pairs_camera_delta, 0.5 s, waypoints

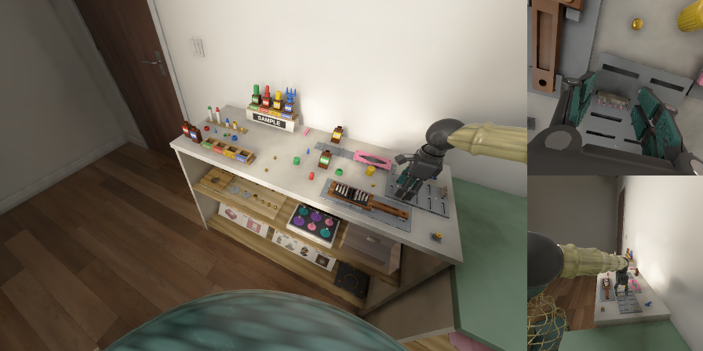R 513 46 729, 1 70 71, 49 -62 61, 62. Base. Head 10 45. Camera 592, 0 -70 -71

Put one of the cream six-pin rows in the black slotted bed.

position x=+0 y=+5 z=+6 rotation rx=+0.5 ry=-0.4 rz=+0.4 | base forward=+0 left=+0 turn_left=+0.0
